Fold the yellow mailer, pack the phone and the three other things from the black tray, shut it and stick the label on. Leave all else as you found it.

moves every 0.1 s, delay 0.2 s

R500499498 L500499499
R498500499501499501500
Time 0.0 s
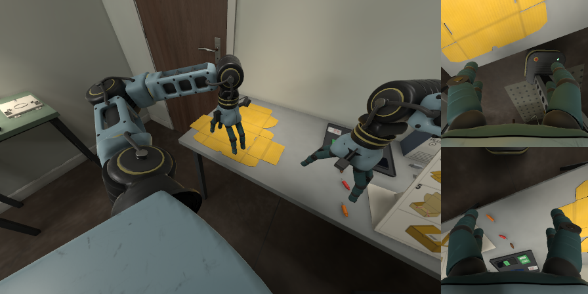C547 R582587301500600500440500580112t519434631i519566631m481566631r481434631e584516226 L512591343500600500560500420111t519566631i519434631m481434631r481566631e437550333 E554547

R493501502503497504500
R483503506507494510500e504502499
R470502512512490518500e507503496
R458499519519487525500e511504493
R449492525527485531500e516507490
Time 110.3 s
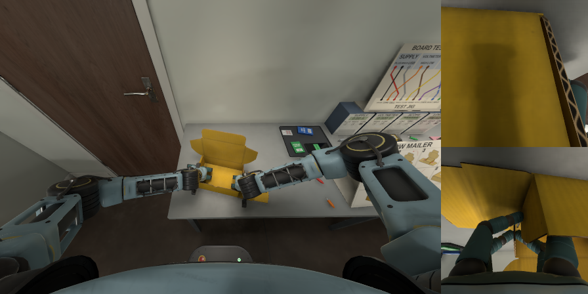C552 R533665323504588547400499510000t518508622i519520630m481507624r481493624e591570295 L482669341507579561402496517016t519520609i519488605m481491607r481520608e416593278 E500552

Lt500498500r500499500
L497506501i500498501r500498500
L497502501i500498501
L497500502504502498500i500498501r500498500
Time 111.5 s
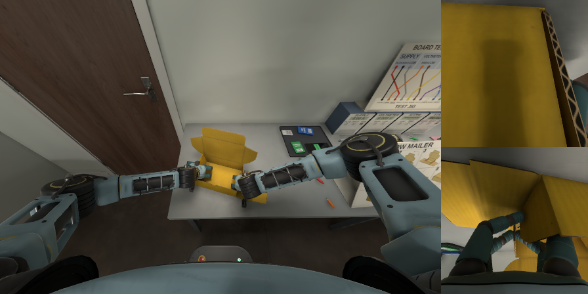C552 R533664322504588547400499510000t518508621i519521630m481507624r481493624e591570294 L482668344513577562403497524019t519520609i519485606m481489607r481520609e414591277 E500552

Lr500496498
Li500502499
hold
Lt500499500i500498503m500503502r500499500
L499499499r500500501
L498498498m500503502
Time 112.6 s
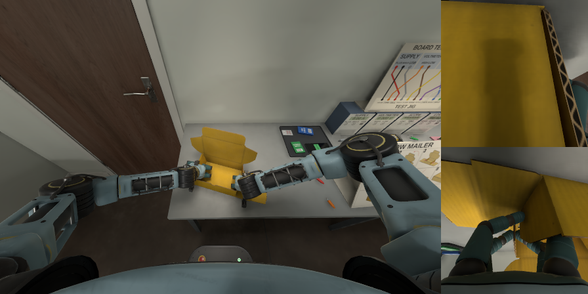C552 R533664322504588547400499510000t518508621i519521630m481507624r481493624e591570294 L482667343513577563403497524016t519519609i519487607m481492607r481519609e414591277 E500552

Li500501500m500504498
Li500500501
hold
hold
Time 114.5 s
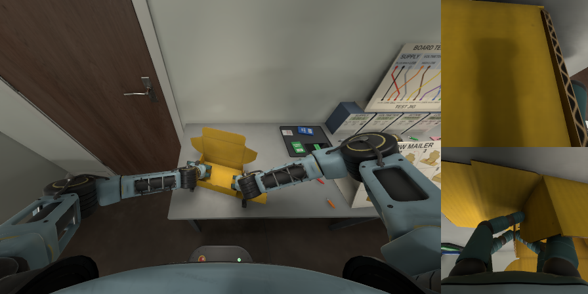C552 R533664322504588547400499510000t519508621i519521630m481507624r481493624e592570294 L481667343509577564402494521011t519519609i519491604m481493606r481518609e415592277 E500552

hold
hold
Lt500498500i500499500r500499500
Lr500499500
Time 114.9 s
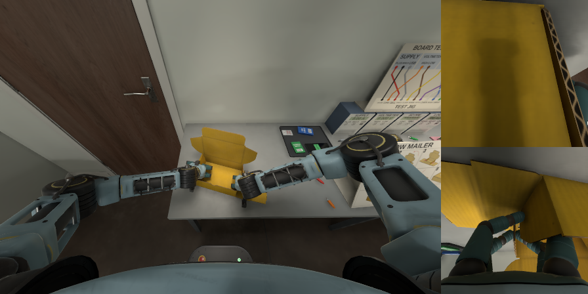C552 R533664322504588547400499510000t519508621i519521630m481507624r481493624e592570294 L481667343510577563402495521018t519522608i519487604m481489606r481521608e415592277 E500552

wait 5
L500501501i500500501
hold
hold
hold
L498500497495503499500i500501500
L495499493489506498500
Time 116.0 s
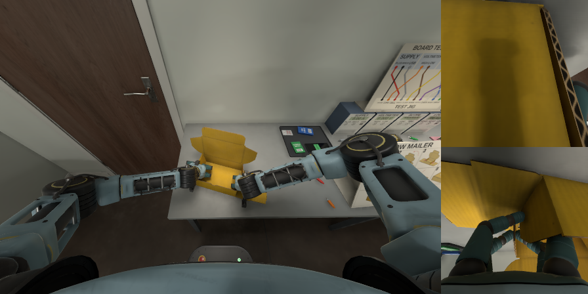C552 R533665323504588547400499510000t519508621i519521630m481507624r481493624e592570294 L481667344510577563402495521017t519520608i519486605m481489606r481520608e415592277 E500552

L494499492484507498500
L494499492482506498500
L495500493481504498500i500502499
L496500493481502498500
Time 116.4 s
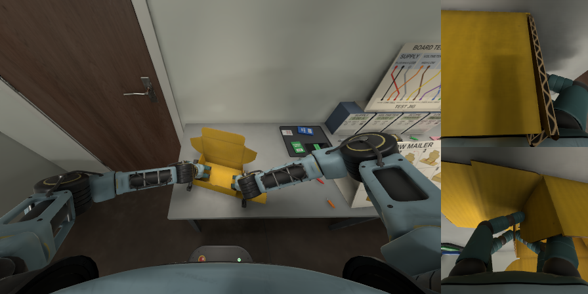C552 R533664322504588547400499510000t519508621i519521630m481507624r481493624e592570294 L480667341515585551404500528017t519520608i519486605m481488606r481520608e412587279 E500552

L497500494481502497500i500502498
L498500495481502497500i500502498m500501499
L499500496481503496500
L499499496480503495500m500502499
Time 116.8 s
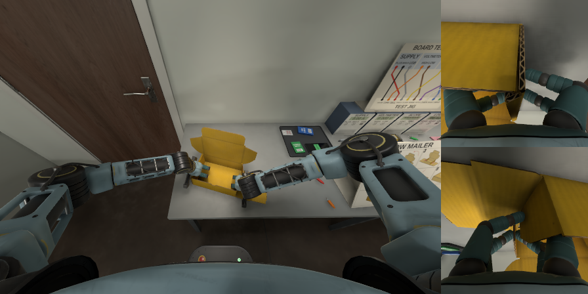C552 R533664322504588547400499510000t519508621i519521630m481507624r481493624e592570294 L479667339518593531405509529016t519520608i519487605m481487607r481520608e412584282 E500552

L500499496480503495500
L500499497482502495500
L500499498487501496500m500502499
hold
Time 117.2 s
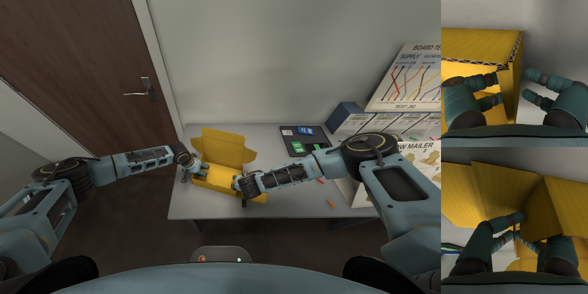C552 R533664322504588547400499510000t519508621i519521630m481507624r481493624e592570294 L479667337524597509406520529016t519520608i519487604m481488606r481520608e415583284 E500552

Li500501499m500502499
hold
Lm500503499
hold
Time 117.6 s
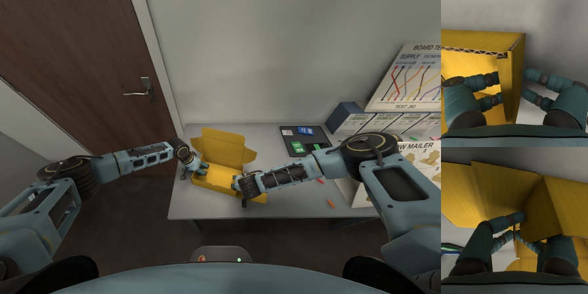C552 R533664322504588547400499510000t519508621i519521630m481507624r481493624e592570294 L479667336526597503407524528016t519520608i519487604m481488606r481520608e416583285 E500552

hold
Lt500496501i500496505m500498503r500496501
L498500500m500497503
Lt500496501i500496505r500496501
Lt500495500r500495500
Lt500495500r500495500
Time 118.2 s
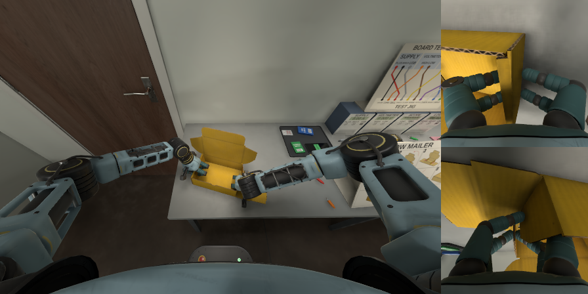C552 R533664322504588547400499510000t519508621i519521630m481507624r481493624e592570294 L479667337526597503407524528015t519516609i519484608m481485609r481517609e416583285 E500552

Lt500495500i500499500r500495500
Lt500500499r500495500
Lt500501499r500495500
Lt500497498i500504498m500504497r500497498
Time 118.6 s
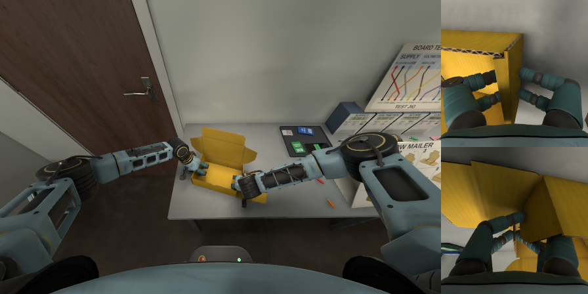C552 R533664322504588547400499510000t519508621i519521630m481507624r481493624e592570294 L479667337526597503407524528013t519513609i519483609m481484610r481511610e416583284 E500552

Lt500492496i500510494m500511493r500491493
Lt500489492i500516489m500516487r500486487
Lt500490492i500514489m500516488r500485487
Li500511491m500514489r500487489
Lt500492494i500511492r500488490
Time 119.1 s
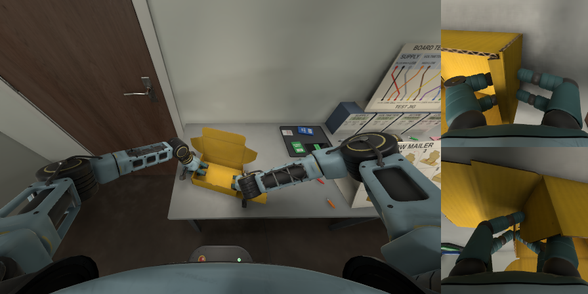C552 R533664322504588547400499510000t519508621i519521630m481507624r481493624e592570294 L479667336526597503407524528004t519509607i519489606m481488607r481508607e416583284 E500552

L501499500501500502500
L501499500502500507500m500513490
L500500500503500511500
L500500500504500513500
L500500500504500514500e513494510
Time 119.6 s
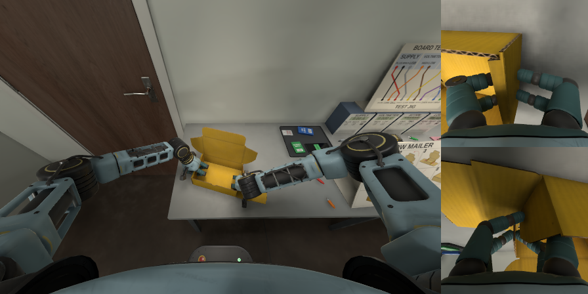C552 R533664322504588547400499510000t519508621i519521630m481507624r481493624e592570294 L479667337519598505406517528003t519509607i519489606m481489607r481508607e418582286 E500552

L500499500505500515500
L500499500505500515500
L499499500505500515500
L499499500504500515500i500509495m500511493r500487489
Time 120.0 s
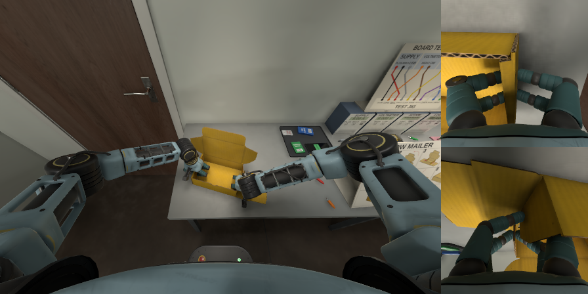C552 R533665322504588547400499510000t519508621i519521630m481507624r481493624e592570294 L478668337503599511404500529003t519509607i519490605m481490606r481509608e422580289 E500552

L499499500504500515500
L499499500504500515500
L499499500505501515500t500491492m500510494r500486487
L499500500504501512500
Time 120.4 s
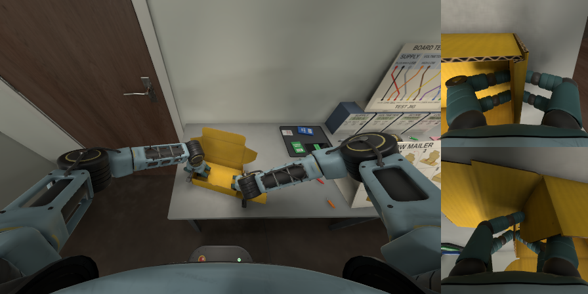C552 R533665322504588547400499510000t519508621i519521630m481507624r481493624e592570294 L477667337488598515405484528003t519509608i519490605m481490605r481509609e427580291 E500552

L499500500502500508500
L499500499501500504500i500508497m500509496r500485485
hold
hold
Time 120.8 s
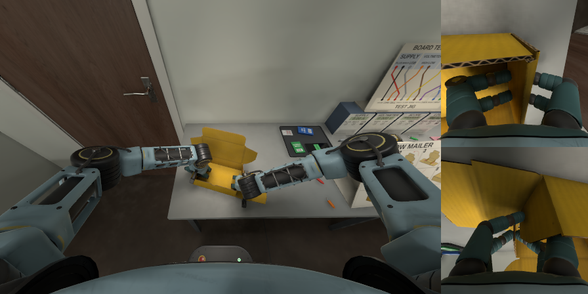C552 R533665322504588547400499510000t519508621i519521630m481507624r481493624e591570294 L477667337476595518408471527003t519509608i519490604m481490605r481510609e431580292 E500552

hold
Lt500495496i500504499m500505498r500491493
Lt500501500i500500499m500500499r500501500
Lt500502500i500498500m500498500r500502500
Lt500504499i500496500m500496500r500504499
Lt500503499r500503499
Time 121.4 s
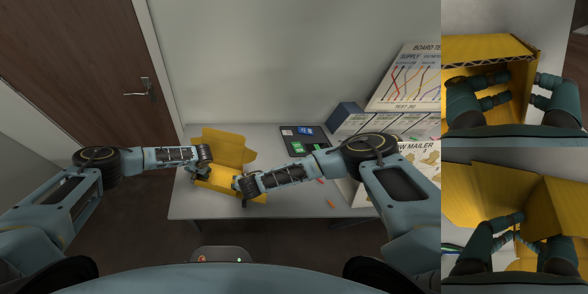C552 R533665322504588547400499510000t519508621i519521630m481507624r481493624e592570294 L476667337475595519408471527006t519511609i519488604m481489605r481511610e431580292 E500552

hold
Lm500498500
L500500500i500499500
L501500501502501497500
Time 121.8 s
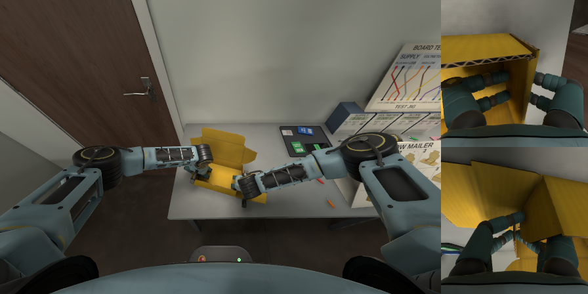C552 R533665322504588547400499510000t519508621i519521630m481507624r481493624e592570294 L477667337475595519408471527012t519514608i519485604m481486605r481514609e431580292 E500552

L502499502506502492500
L502498503510503487500
L502497503512504485500i500500501m500501500
L503497503514504485500m500502500
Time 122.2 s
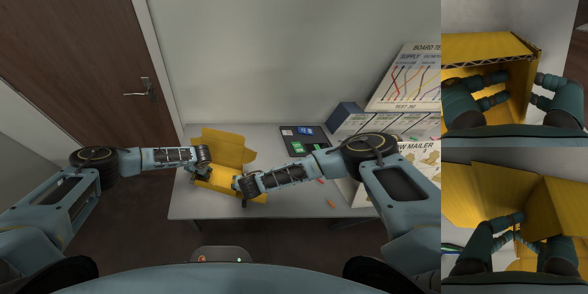C552 R533665322504588547400499510000t519508621i519521630m481507624r481493624e591570294 L477667338482595524407475528013t519514608i519484604m481485606r481514609e427580291 E500552

L503498504515504485500
L503498505516503486500i500501500m500502500
L503499506517503487500
L503499506517502488500i500502500e484506487
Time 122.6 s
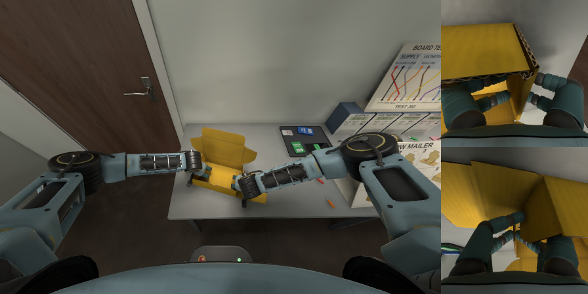C552 R533665322504588547400499510000t519508621i519521630m481507624r481493624e592570294 L479666340499591541405487528013t519514608i519484605m481487606r481515610e418581287 E500552

L503499507518502488500e486507487
L502499505514502490500i500502499e489508488
L501500503509502494500e493506492
hold
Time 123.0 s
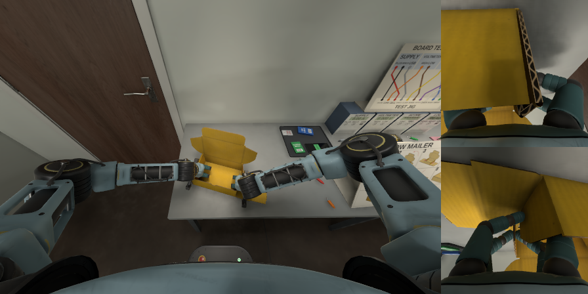C552 R533665322504588547400499510000t519508621i519521630m481507624r481493624e592570294 L480665343512581557404494528012t519514608i519485605m481488605r481515610e413583283 E500552

hold
hold
Lt500496501i500496504m500502503r500494499
hold
Lt500498501i500496504m500502503r500500499
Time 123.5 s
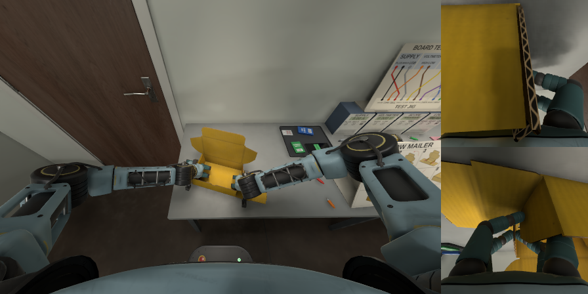C552 R533664322504588547400499510000t519508621i519521630m481507624r481493624e592570294 L480665343514579560405495529012t519513608i519485605m481488606r481514609e412584282 E500552

Lt500501499i500500501m500499500r500499498
Lt500499498i500504499m500502498r500496497
L501500500t500497498i500506498m500504497r500493496
Lt500497498
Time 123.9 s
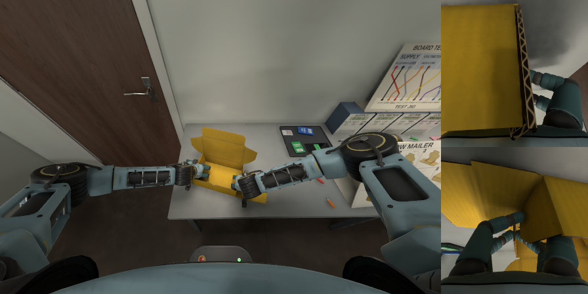C552 R533664322504588547400499510000t519508621i519521630m481507624r481493624e592570294 L480665343514579560405495529012t519512608i519483608m481488607r481513609e412583282 E500552

hold
Lm500504498
Li500500499
hold
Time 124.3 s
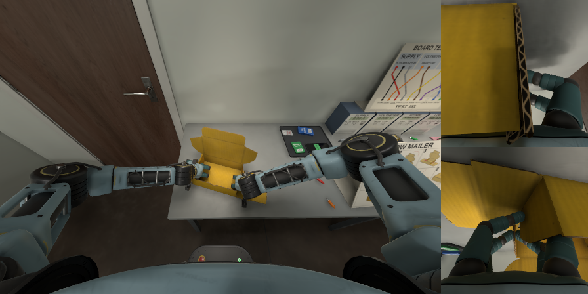C552 R533664322504588547400499510000t519508621i519521630m481507624r481493624e592570294 L480665343514579560405495529007t519510607i519486607m481489607r481511609e413583281 E500552

Lm500503497
Lt500499500i500501500r500496498
hold
Li500501500
Lt500497498i500503498m500505496r500494496
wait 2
Lm500505496
hold
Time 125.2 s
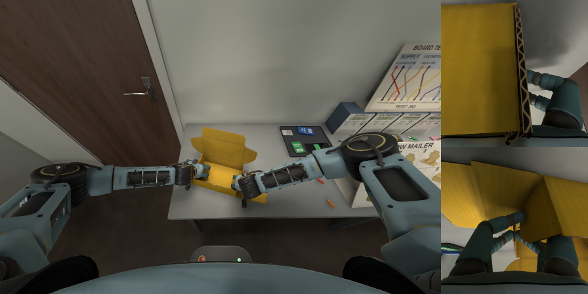C552 R533664322504588547400499510000t519508621i519521630m481507624r481493624e592570294 L480665343514579560405495529005t519510607i519488606m481490606r481511608e413583281 E500552

hold
L502501499
L502504499
L502507499
L502509499t500498499
L502510499m500505496r500495497
Lt500498499m500504499r500494496
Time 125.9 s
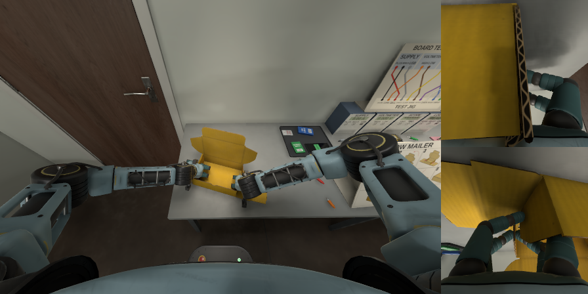C552 R533665323504588547400499510000t519508621i519521630m481507624r481493624e592570294 L480666343514579560405495529005t519510607i519488605m481490606r481511608e413584282 E500552

L502508499
L501507499
hold
hold
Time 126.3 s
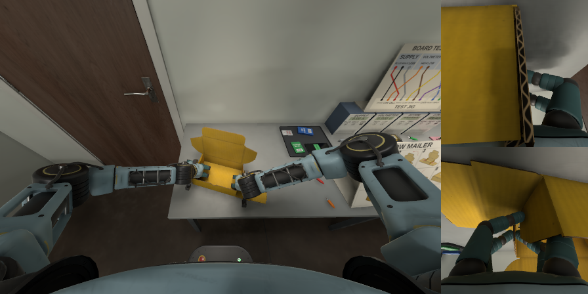C552 R533665323504588547400499510000t519508621i519521630m481507624r481493624e592570295 L480666344514580559405495530005t519510607i519488605m481490606r481511607e413584282 E500552

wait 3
L502509499t500499499i500500501m500502499r500495497
Lr500496498
L502510499t500499500i500499501m500501500
hold
hold
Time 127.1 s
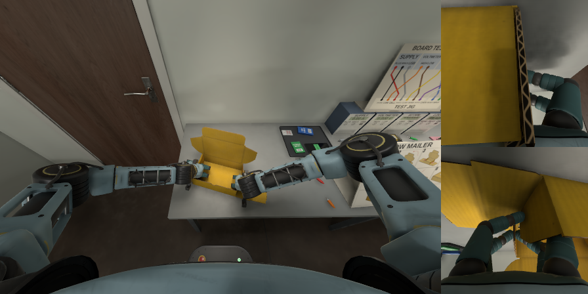C552 R533665323504588547400499510000t519508621i519521630m481507624r481493624e592570295 L480666344514580559405495530006t519510607i519488606m481490606r481511607e413584283 E500552

L502510500
hold
hold
Lr500496499
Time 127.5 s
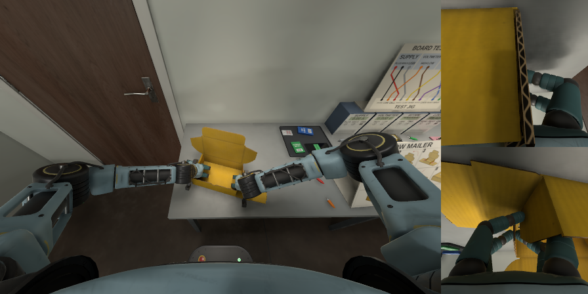C552 R533665323504588547400499510000t519508621i519521630m481507624r481493624e592570295 L480667344514581558405495530007t519510608i519487606m481490606r481511608e413584283 E500552

L502510500
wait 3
Lt500499500m500501500r500498499
Lt500500499m500500499r500500499
Lt500502500i500498500m500498500r500502500
hold
hold
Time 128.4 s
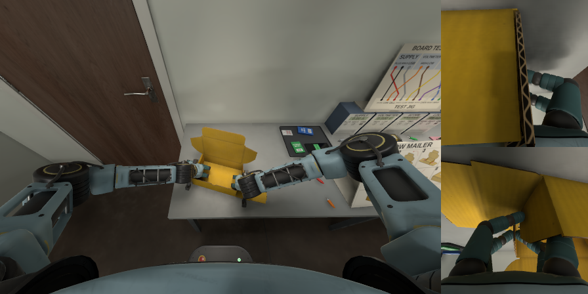C552 R533665323504588547400499510000t519508621i519521630m481507624r481493624e592570295 L480667343514581557405495530007t519511608i519487606m481490606r481512608e413583283 E500552

hold
hold
hold
hold
hold
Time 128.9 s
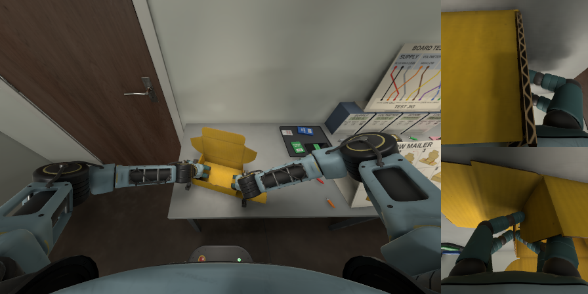C552 R533664323504588547400499510000t519508621i519521630m481507624r481493624e592570295 L480667343514581556405496530011t519512607i519485606m481488607r481514608e413583283 E500552

Lr500499500
hold
hold
Lr500499499
hold
Lt500499499
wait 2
L501506501
L501503501r500498500
L501500501
L501497500
hold
Lr500498499
hold
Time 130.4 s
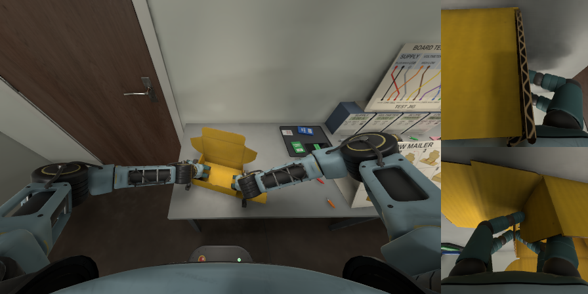C552 R533664322504588547400499510000t519508621i519521630m481507624r481493624e592570294 L480666343514580558405495530011t519512607i519485607m481488607r481513609e413583282 E500552

Lt500499500r500499498
hold
hold
L501498500502499501500t500500501i500500501m500500501r500497499
L501497500502498502500t500499499i500503499m500503499r500495498
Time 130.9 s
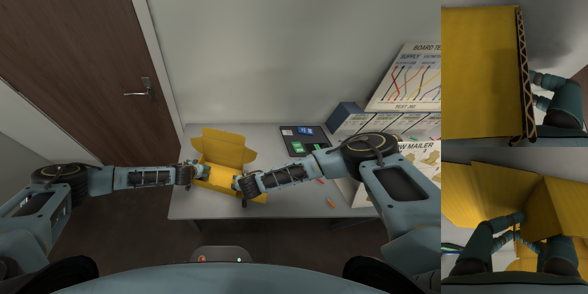C552 R533664322504588547400499510000t519508621i519521630m481507624r481493624e592570294 L480666343514579559405495530011t519512608i519485607m481488607r481514608e413584281 E500552

L501496500503496504500t500497498i500505498m500505498r500493497
L501497500503495505500i500506497
L501498500503495504500t500497498i500505498m500505497r500494497
Lt500497499i500503499
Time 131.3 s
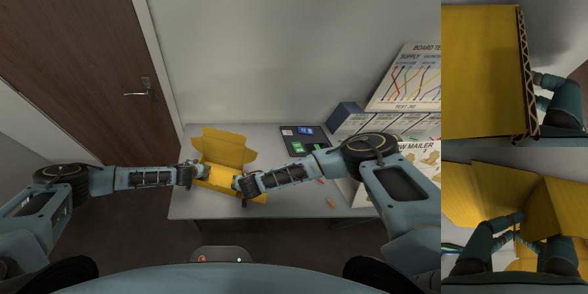C552 R533664322504588547400499510000t519508621i519521630m481507624r481493624e592570294 L480665343510578561404491526007t519511607i519488606m481489607r481511608e414584282 E500552

Li500502500
Li500501500m500504498
hold
L502499500
hold
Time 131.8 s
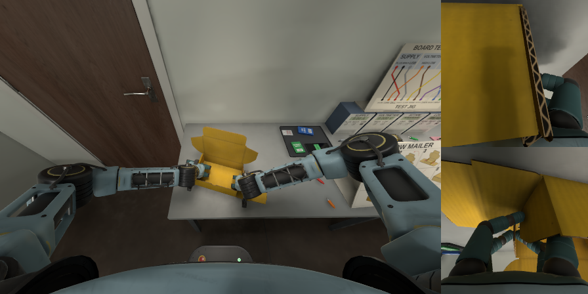C552 R533664322504588547400499510000t519508621i519521630m481507624r481493624e592570294 L480664343507578563403489524005t519510608i519489606m481490607r481511608e415585282 E500552

hold
L502501500
L502504500
L501507500r500496497
L502508500i500500501
L502509499m500503498
L502510499
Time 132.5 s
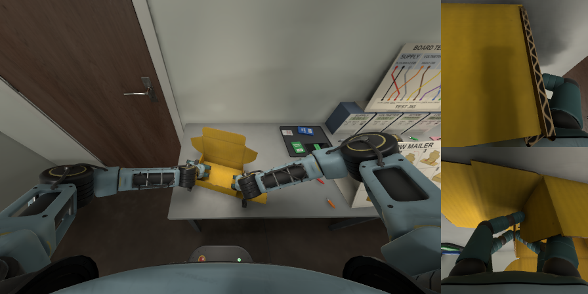C552 R533664322504588547400499510000t519508621i519521630m481507624r481493624e592570294 L480666343507578563403489523005t519510607i519489606m481490607r481511608e415586282 E500552

L501510499t500498499r500496498
Li500501499m500502500
hold
Lt500498499
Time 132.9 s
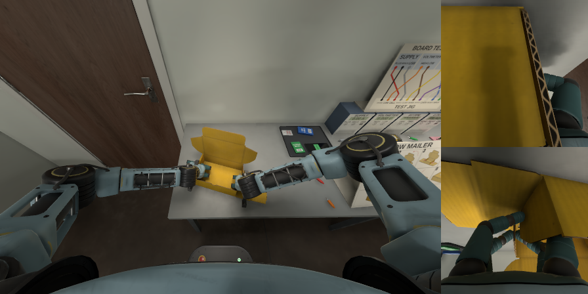C552 R533665323504588547400499510000t519508621i519521630m481507624r481493624e592570295 L480667344506578562403489523006t519511607i519488607m481491606r481511608e416586283 E500552

hold
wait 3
L501500500501500500500t500499500m500501500r500497499
L501500499501501499500t500499500m500500499r500500499
L501497499500503497500t500502500i500498500m500498500r500502500
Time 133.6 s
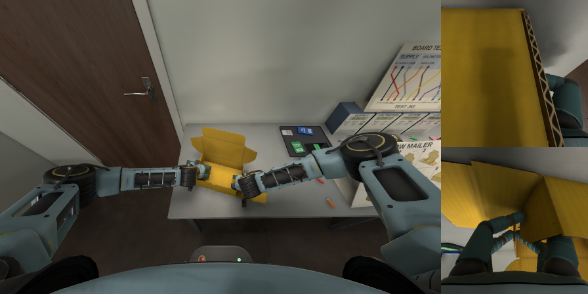C552 R533664323504588547400499510000t519508621i519521630m481507624r481493624e592570294 L480666343505579561403489523006t519511608i519489606m481490606r481512608e416586283 E500552

L501495497498505494500t500504500i500496500m500496500r500503500
L500494495494506491500t500503499m500497500
L499495493490505489500r500501499
L497498491487504487500
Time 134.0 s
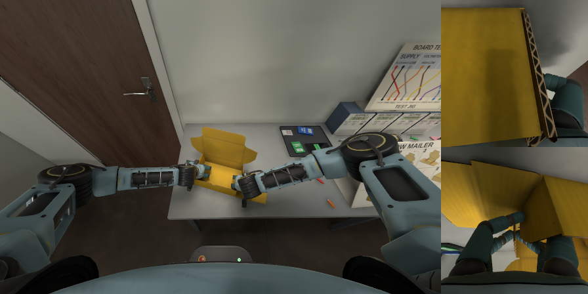C552 R533664322504588547400499510000t519508621i519521630m481507624r481493624e592570294 L480665342512580559404494527013t519515608i519485607m481488606r481515609e413584281 E500552

L497501491485502486500
L496502491485502485500
L497503491485502484500
L496503492485503483500i500501499
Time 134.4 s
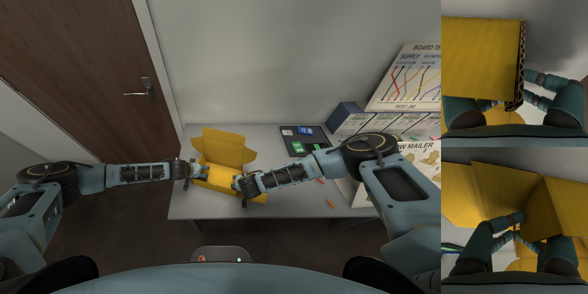C552 R533664322504588547400499510000t519508621i519521630m481507624r481493624e592570294 L479665338529585543406517530015t519515607i519484607m481486607r481515608e408580280 E500552

L497504493486502483500
L497502496491501488500m500502499
Lt500499500i500501500m500503498
Li500502500m500504498
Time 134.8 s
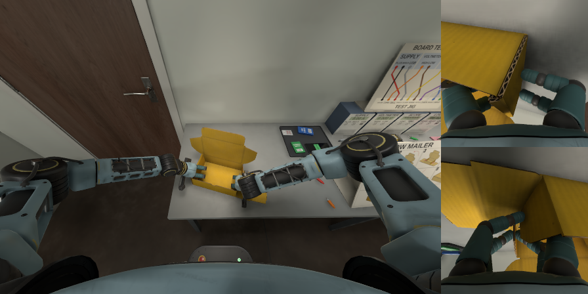C552 R533664322504588547400499510000t519508621i519521630m481507624r481493624e592570294 L479666336544584531411535529014t519515607i519484606m481484608r481515608e406576281 E500552

Lm500505497
Li500501500
Lm500506496
hold
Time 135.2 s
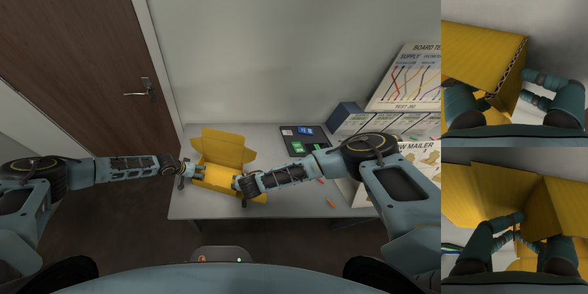C552 R533664322504588547400499510000t519508621i519521630m481507624r481493624e592570294 L479666336545584530412537528012t519515608i519486606m481484608r481515608e406575281 E500552

Lm500506496
Lm500506496
hold
Lm500506496
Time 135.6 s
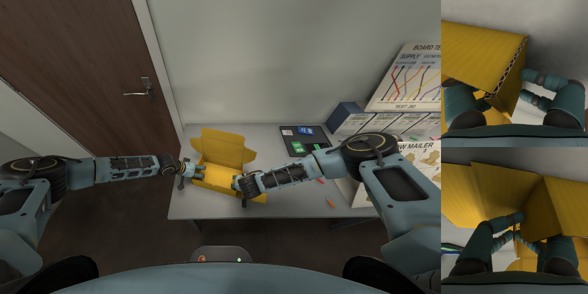C552 R533664322504588547400499510000t519508621i519521630m481507624r481493624e592570294 L479666336545584530412537528012t519515608i519486606m481486607r481515608e406575281 E500552

Lt500501502i500502503m500499501r500496501
Lm500498502
Li500503503r500496501
Lt500501500i500504501r500495500
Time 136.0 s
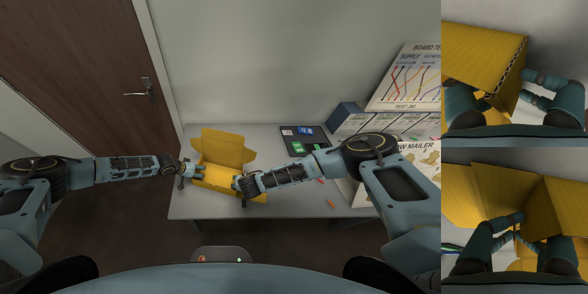C552 R533664322504588547400499510000t519508621i519521630m481507624r481493624e592570294 L479666336545584530412537528012t519516609i519487608m481484608r481513609e406575281 E500552

Li500499500r500495500
Lr500495500
Lt500499500i500501499m500501499r500500499
Lt500497498i500506497m500505497r500497497
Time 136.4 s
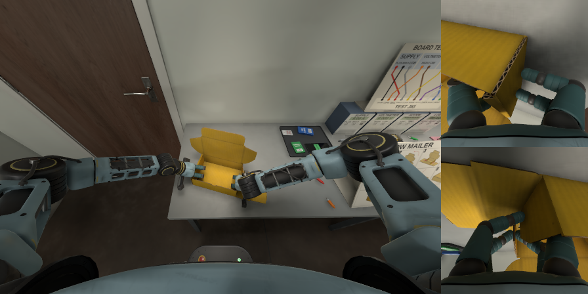C552 R533664322504588547400499510000t519508621i519521630m481507624r481493624e592570294 L479666336545584530412537528013t519516609i519487609m481483610r481508609e406575281 E500552

Lt500494496i500510494m500509494r500494494
Lt500494496i500511493m500511493r500492493
Lm500509494r500492494
hold
hold
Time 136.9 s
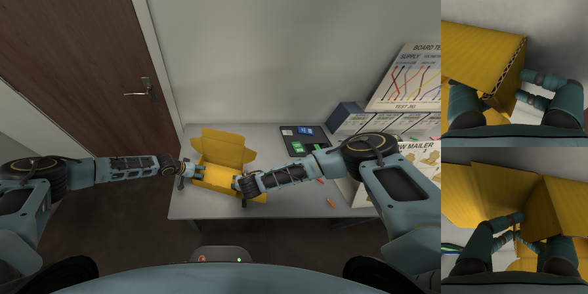C552 R533664322504588547400499510000t519508621i519521630m481507624r481493624e592570294 L479667336545584530411537528006t519513607i519491608m481486608r481508608e406576281 E500552

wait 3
R502504499t500505497i500489497m500495498r500505498
R502503499t500501500i500501500m500501500r500501500
Rt500498500i500502500m500502500r500498500
R501502498t500496500i500504500m500504500r500496500
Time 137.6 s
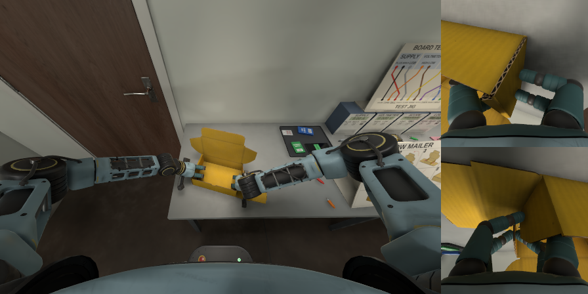C552 R533664322504588547400499510000t519508621i519522630m481508624r481492625e592570294 L479667336545584530411537528006t519513607i519491608m481486608r481508608e406576281 E500552

R500501498t500480505i500511501m500513503r500486503
R500499497t500469508i500520501m500524505r500475505
R499489496t500467507i500524501m500520505r500480505
R499479495t500478504i500523500m500511503r500489503
